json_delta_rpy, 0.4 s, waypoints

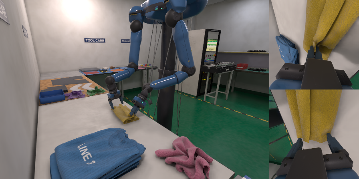R 375 -68 820, -24 -1 -97, 97 7 -24, 85. L 363 146 823, 66 5 -75, -75 6 -65, 7. Base. Camera 830 895 1278, -52 -80 -29, -84 55 -1

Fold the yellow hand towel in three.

{"right": {"position": {"x": 23.8, "y": -2.1, "z": 0.2}, "rotation": {"roll": -0.1, "pitch": -0.1, "yaw": 0.0}}, "left": {"position": {"x": 0.2, "y": 0.0, "z": 0.9}, "rotation": {"roll": -0.5, "pitch": 0.8, "yaw": 0.5}}, "base": {"forward": 0.0, "left": -0.1, "turn_left": 0.0}}
